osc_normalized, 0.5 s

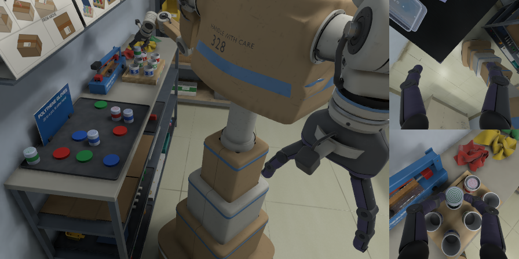R -53 -825 148, 0 -64 -77, -100 1 -1, 34, tips 0 -25 146, 0 25 146. L 348 397 419, 0 0 -100, 0 -100 0, 126, tips 0 75 146, 0 -74 147. Base. Camera 638 462 722, -53 -58 -62, -77 63 6

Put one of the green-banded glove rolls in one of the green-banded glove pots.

[0.004, 0.001, -0.155, 0.000, 0.000, 0.000, 0.69, 0.000, 0.000, 0.000, 0.000, 0.000, 0.000, 0.002, 0.002, -0.001, 0.000, 0.000, 0.000, -1.00, 0.000, 0.000, 0.000, 0.000, 0.000, 0.000, 0.000, 0.000, 0.000]
